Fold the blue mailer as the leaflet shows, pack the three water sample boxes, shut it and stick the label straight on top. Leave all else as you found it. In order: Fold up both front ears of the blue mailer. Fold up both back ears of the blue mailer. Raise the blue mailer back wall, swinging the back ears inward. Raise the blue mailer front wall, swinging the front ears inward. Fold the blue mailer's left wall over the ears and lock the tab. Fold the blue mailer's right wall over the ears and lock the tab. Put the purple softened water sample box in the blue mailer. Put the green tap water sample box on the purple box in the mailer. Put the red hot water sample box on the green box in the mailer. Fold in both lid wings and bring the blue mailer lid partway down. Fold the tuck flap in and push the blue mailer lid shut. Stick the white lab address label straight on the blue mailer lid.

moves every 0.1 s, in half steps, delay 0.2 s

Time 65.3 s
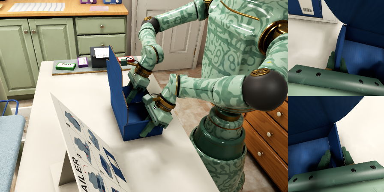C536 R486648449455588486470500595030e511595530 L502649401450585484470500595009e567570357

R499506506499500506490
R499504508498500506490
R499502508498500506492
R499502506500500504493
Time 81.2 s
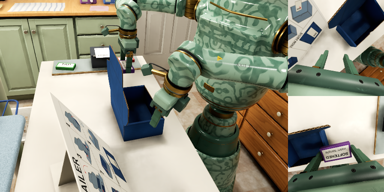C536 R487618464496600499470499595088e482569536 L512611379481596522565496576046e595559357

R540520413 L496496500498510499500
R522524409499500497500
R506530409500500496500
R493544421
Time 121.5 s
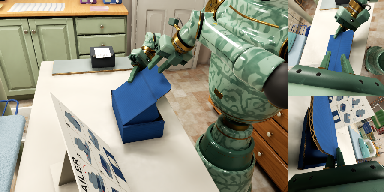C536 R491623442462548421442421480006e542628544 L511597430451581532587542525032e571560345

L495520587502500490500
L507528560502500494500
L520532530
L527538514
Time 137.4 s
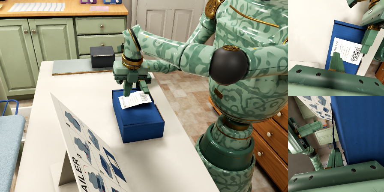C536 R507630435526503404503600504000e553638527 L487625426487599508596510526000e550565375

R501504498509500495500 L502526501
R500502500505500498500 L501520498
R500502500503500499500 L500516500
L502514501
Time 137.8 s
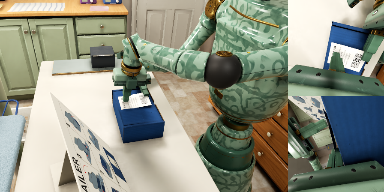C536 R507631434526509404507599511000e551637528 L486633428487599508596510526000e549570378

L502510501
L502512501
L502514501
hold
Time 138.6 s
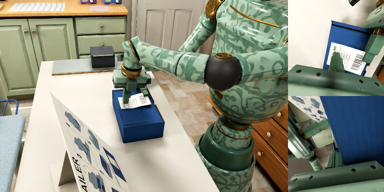C536 R507632434526509404507599512000e551637528 L486634429487599507596511526000e549571378

R497496523
R490496537 L501508498
R487492545500500500511 L503504499
R486478548 L506492501
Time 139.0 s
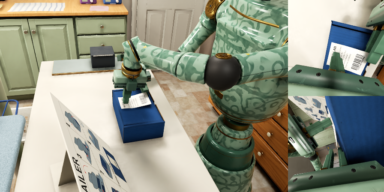C536 R506630439526509404507599512015e551636532 L486634429487599508596511526000e549571378

R486468553501500498514e492486534 L513480501
R488452543 L533480510
R494452528500500500505 L551492513
R497464516 L542510509
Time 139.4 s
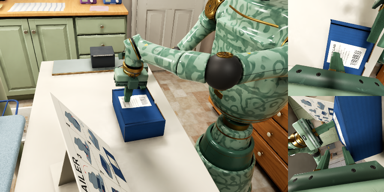C536 R503624448526510404508599512039e550634538 L488631429487599508596511526000e549570377

R499478508 L520520504e502502494
R498488504 L506520502
R499496502
L508490501
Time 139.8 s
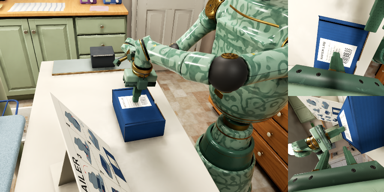C536 R503617451526510404507599512044e547631542 L495634431487599508596511526000e551569373

L515478504
L535480509
L551494513
L539510510
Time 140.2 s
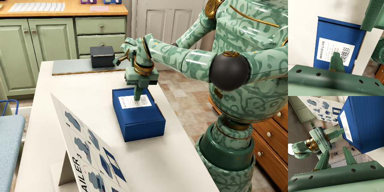C536 R503617451526510404508599512044e547631542 L498631432487599508596511526000e551567372

L519520506
L507518503
L502508501
L500488500
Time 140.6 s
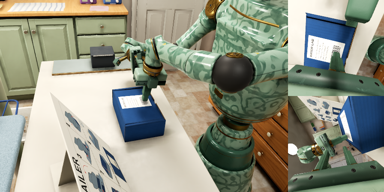C536 R503617451526510404507599512044e547631542 L505634433487599508596511526000e552567370

L502468496500502500510
L509448478502502501508
L516438457503500503505
L524450434503500503500
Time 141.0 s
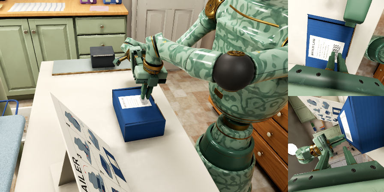C536 R503617451526510404507599512044e547631542 L505630433487599508596511525010e552566369

L529470417505500504510
L532480411505500504500
L534482410505502504509
L534480412505502504500
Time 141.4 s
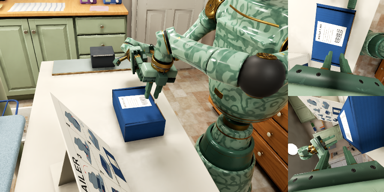C536 R503617451526510404507599512044e547631542 L511620415483598511596514526023e565560351

L531482413505500504506
L527486422503500503500
L523488436503500503500
L516490457
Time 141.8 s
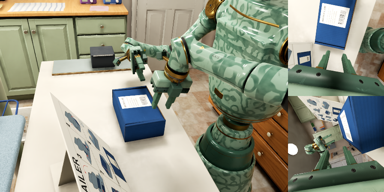C536 R503617451526510404507599512044e547631542 L517616397479597515595516526038e581562338

L510494476
L505496489500500500500
L502498496500500500503
hold
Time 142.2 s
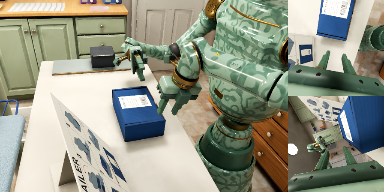C536 R503617451526510404507599512044e547631542 L520615390478596516595517526038e587562334

hold
hold
hold
R492494508
R483490519500500500503
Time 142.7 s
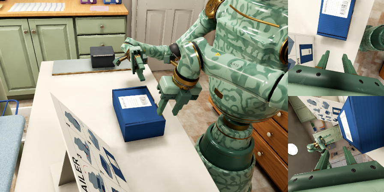C536 R503617451526510404507599512044e547631542 L520615390478596516595517526041e587562334

R471486533
R462484542500500500505
R463482541
R470484535
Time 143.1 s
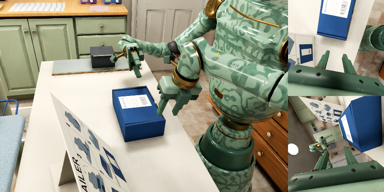C536 R498615456526510404507599512049e545629544 L520615390478596516595517526041e587562334

R478488525
R487494514
R495498507
hold
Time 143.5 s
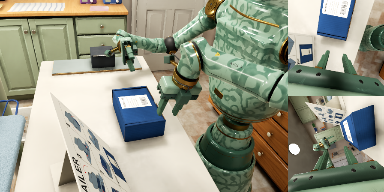C536 R491612463526510404507599512049e540624547 L520615390478596516595517526041e587562334

hold
hold
hold
hold
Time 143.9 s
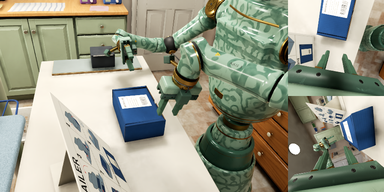C536 R491612464526510404507599512049e540624547 L520615390478596516595517526041e587562334

hold
hold
hold
hold
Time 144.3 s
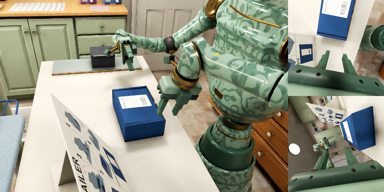C536 R491612464526510404507599512049e540624547 L520615390478596516595517526041e587562334

done
